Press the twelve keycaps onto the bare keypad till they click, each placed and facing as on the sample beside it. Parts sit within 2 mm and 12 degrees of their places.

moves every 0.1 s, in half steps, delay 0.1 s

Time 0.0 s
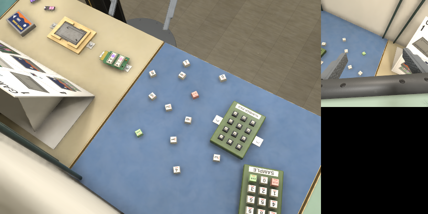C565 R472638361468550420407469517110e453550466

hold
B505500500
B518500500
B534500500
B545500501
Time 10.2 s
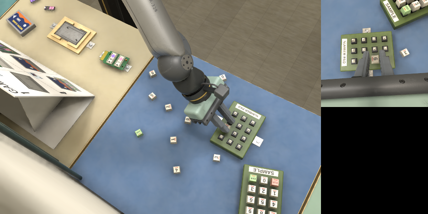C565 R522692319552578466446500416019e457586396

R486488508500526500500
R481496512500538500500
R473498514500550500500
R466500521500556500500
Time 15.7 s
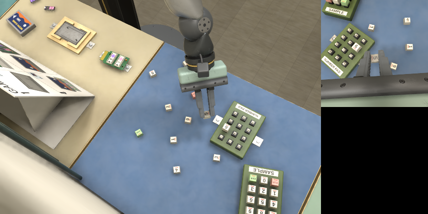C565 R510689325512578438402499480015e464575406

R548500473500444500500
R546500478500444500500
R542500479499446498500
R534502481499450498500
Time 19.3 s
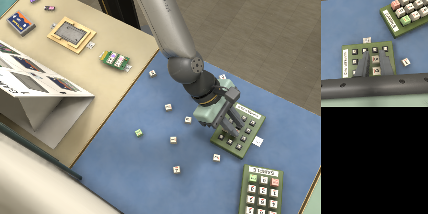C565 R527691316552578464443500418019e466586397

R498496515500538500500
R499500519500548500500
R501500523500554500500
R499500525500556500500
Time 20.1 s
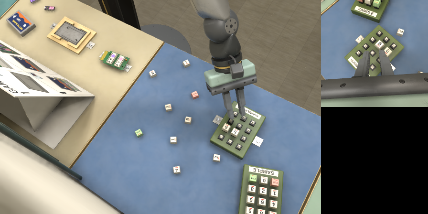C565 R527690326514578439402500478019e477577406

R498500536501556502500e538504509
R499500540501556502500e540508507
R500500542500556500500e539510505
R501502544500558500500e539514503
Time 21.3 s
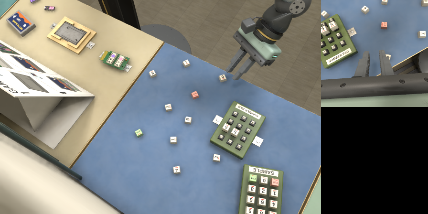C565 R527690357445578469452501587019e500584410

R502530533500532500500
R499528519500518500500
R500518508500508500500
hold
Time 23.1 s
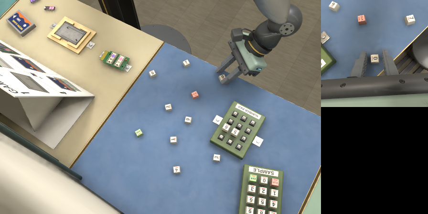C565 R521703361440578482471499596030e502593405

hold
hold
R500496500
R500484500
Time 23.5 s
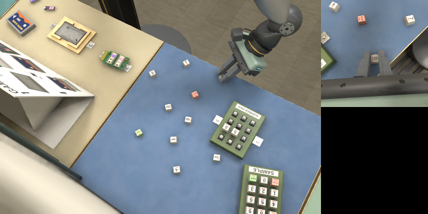C565 R521703361440578482471499596015e502593405

R499470498499498498500
R501458498499492498500
R502452493499482498500
R503454489501470498500
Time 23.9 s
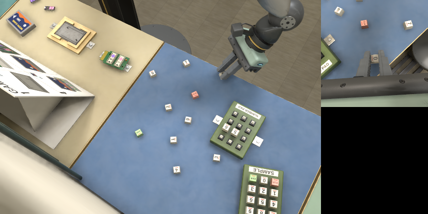C565 R521697361441578480468500595015e501588407

R504466484503458495500
R507482481505450494500
R508492479505446494500e466470510
R510498476505444494500e464474507
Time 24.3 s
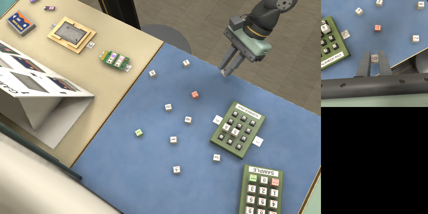C565 R522690357452580466442500581015e495579412

R510500476503444495500e468478505
R510502476503444497500
R511500474503446497500
R510500472504446499500
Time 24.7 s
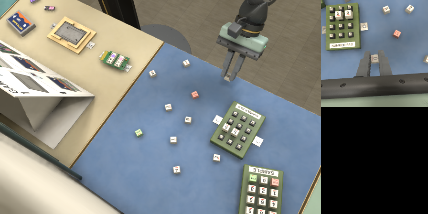C565 R524690352472583451413500550015e488575413

R512500471502444499500
R512500471500444500500
R512500471499446498500
R514498469498446499500
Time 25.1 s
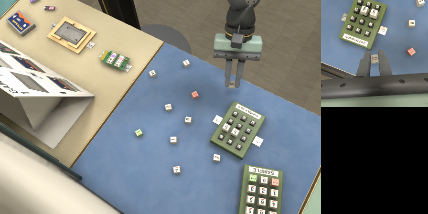C565 R526690346494584446400499510015e482572413

R514498469498446499500e467502487
R514500469496444499500e466506483
R512500465495444497500e467510481
R515500466495446497500
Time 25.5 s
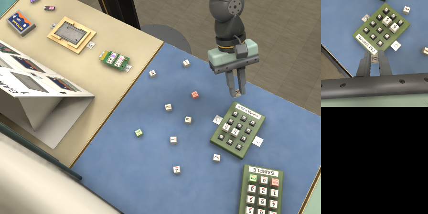C565 R529689339518583447405500468015e475573410

R514500464494446495500
R516498462494446495500
R512500465496450495500
R515506473496458495500
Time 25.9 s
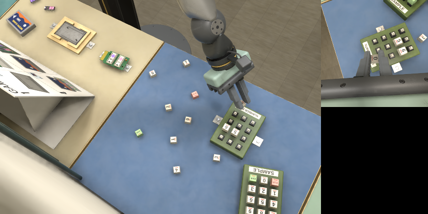C565 R532690331540580456426500433015e472576406

R506510479496470495500
R505510488499484496500
R503506495499494498500
hold
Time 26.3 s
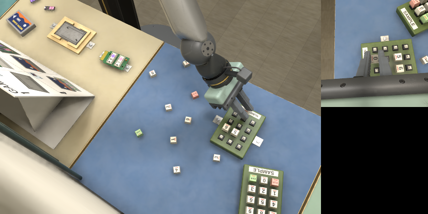C565 R534691327552578465444500417015e471581402

hold
R500500500
hold
R500504500500498500500
R500512500
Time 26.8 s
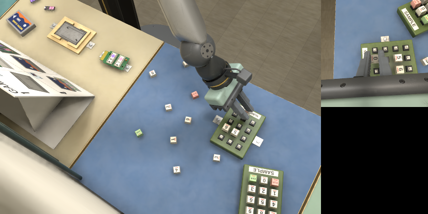C565 R535692327553578465445500417015e471581401

R500516500
R500514500
R500514500
R499516498
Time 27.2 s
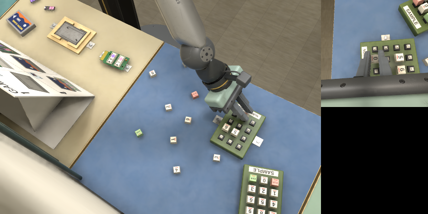C565 R535694327553578466446500416015e470583399

R500518500
R500526500
R500528500
R500528500
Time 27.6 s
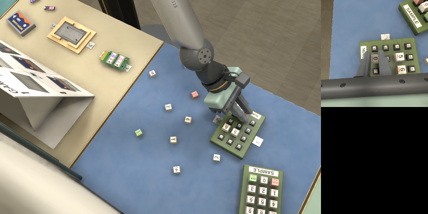C565 R535696327554577465446500416014e467585398

R500520500
R500508500
R500500500
hold
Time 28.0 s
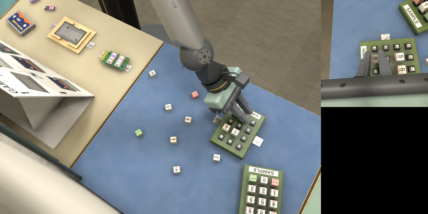C565 R535696327554577465446500416014e468585398

hold
R500500500500500500510
R500500500500500500504
hold
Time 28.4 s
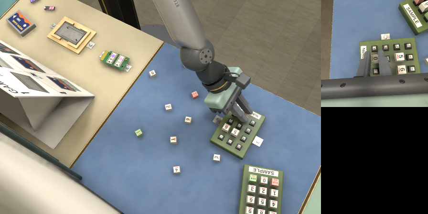C565 R535696327553577466446500416014e469584399

hold
R500498500
R500492500
R500484500
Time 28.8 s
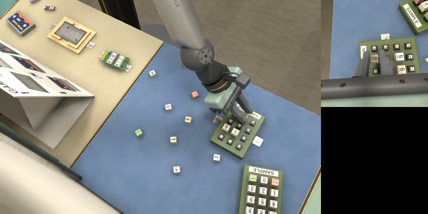C565 R534695326553577466445500416018e469584399

R495478504
R488476510501504502500
R469482522501508502500
R452492535501512502500
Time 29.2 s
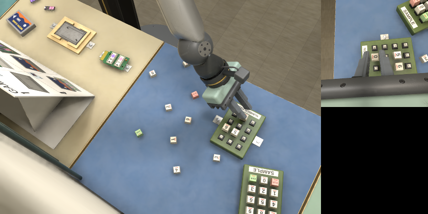C565 R533691328552578465444500417018e470580402

R443498538502514501500
R445502540502514501500
R445504540502514501500
R432502545503516503500e363522504
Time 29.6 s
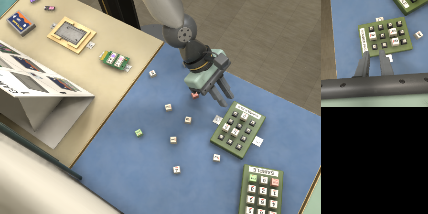C565 R521690336547579460435500424018e455576404

R421498557503520503500
R415498563503522503500
R410500563506522505500
R413502564508522506500
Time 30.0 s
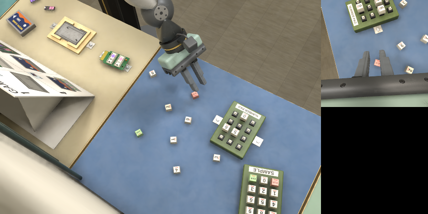C565 R503690349538581456424500435018e428580408

R411502564508524506500e455474558
R410504563510524505500e459476558
R412508562510522505500e472472559
R423516557510520505500e474484545
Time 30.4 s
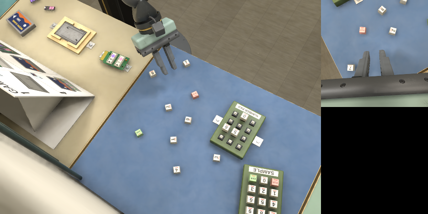C565 R483690363527585455414500449018e417574421

R433528547507516504500e468502526
R455530530505512503500e471514507
R476526518e477520494
R492516507502502501500e488514493
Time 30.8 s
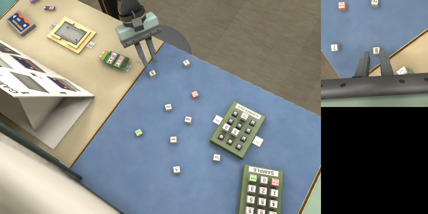C565 R471696371520588456409500459018e410574427

Re497506497
R500500500
hold
hold
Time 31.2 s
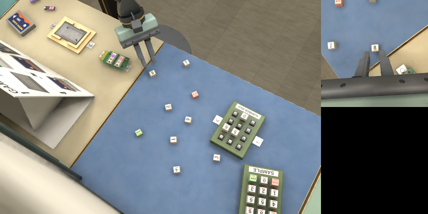C565 R470697372519588457409500459018e408576427

hold
R503510491500500500512
R507518481
R510524476
R508526477
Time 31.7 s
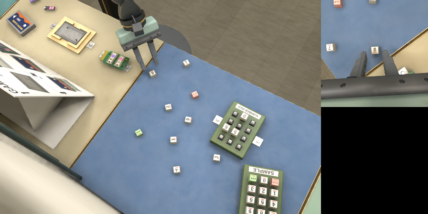C565 R471699370519588457409500459030e408578424

R507522483
R503514491
hold
R500502500
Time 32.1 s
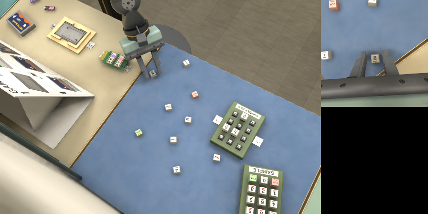C565 R472704366519588457409500459030e407584418

hold
hold
R500500500500500500470
hold
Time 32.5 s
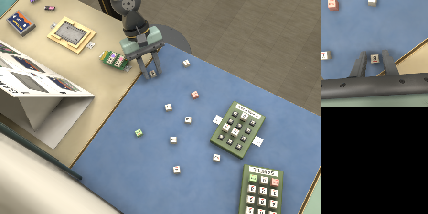C565 R472704366519588457409500459030e407584418

hold
hold
R500498500
R500488500
R502476499
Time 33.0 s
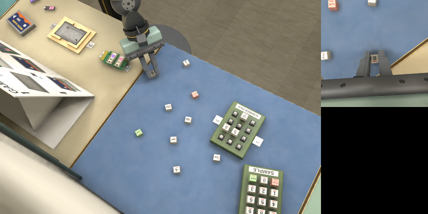C565 R472703366519588457409500459015e407584418

R508464491500504500500
R517456480502510501500
R535454458504522501500e575454494
R554458436505532503500e577476473
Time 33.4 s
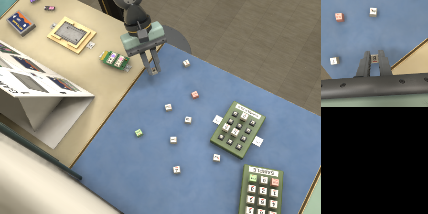C565 R475695363516589457407500464015e415575421

R566472420505538503500e572506447
R574486413504544501500e567532430
R577496410504546499500e567546423
R577500410502546499500e574552426
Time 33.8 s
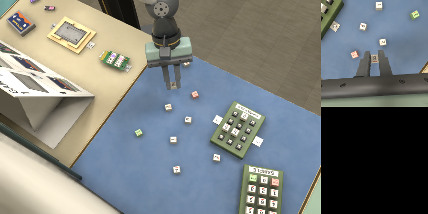C565 R490690345503591458400500494015e431576411

R577500410500546500500e582556432
R575500410496546501500e588560438
R576500412494544502500e596564444
R574500413492544502500e601568453
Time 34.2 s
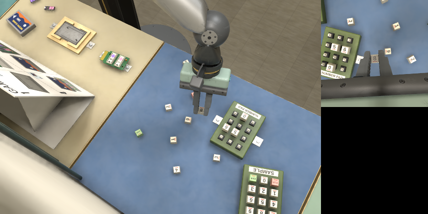C565 R507690326488591460404500529015e448588396

R565504424492538502500e595568463
R549510439493530504500e580564474
R530510462495520504500e554544486
R515510479496510501500
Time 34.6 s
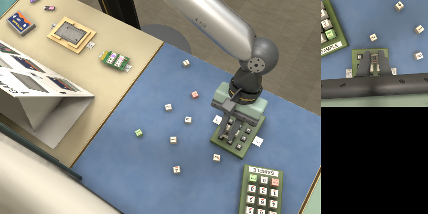C565 R520691311475589461415499553015e468603388

R503504491
hold
hold
hold
hold
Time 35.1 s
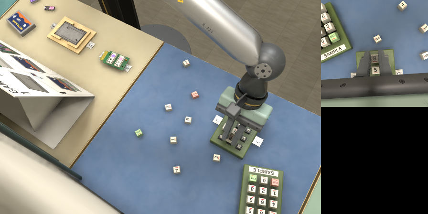C565 R521692310474588461416500555015e472606387

R502508499
R502514501
R502516499
R500514500
R500516500
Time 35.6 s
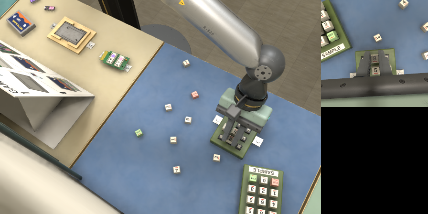C565 R521695310474588461416500555015e473607386

R500516500
R500520500
R500526500
R500526500
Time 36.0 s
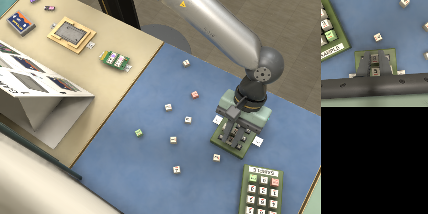C565 R521696310474588460416500555015e473608386

R500524500
R500512500
R500502500
R500498500
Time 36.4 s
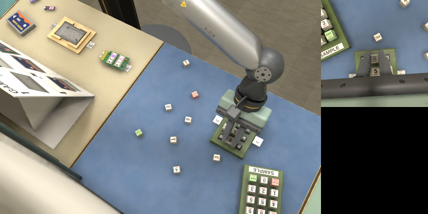C565 R521696310474588460416500555015e474608386

hold
hold
R500498500500500500510
R500498500500500500504
hold
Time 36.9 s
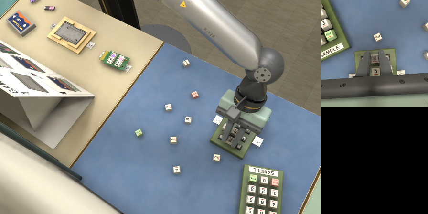C565 R521696310474588460416500555025e473608386

hold
R500496500
R500488500
R496480501500502500500
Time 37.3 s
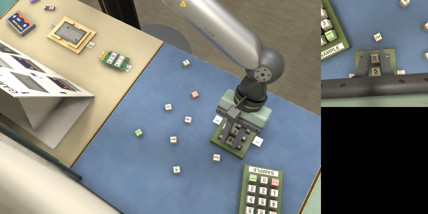C565 R522696310474588460416500555019e473607386

R492476507500506500500
R479480519498514501500e488478508
R461488537495526504500e484472511
R439494554492540509500e486466515
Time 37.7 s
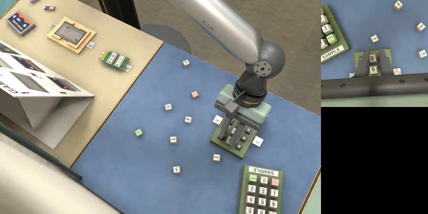C565 R519691312472588461419500559019e472604388

R423498569493552511500e489462518
R415500578493556511500e489464518
R414502580493558512500e488472514
R420512574493554512500e492484507
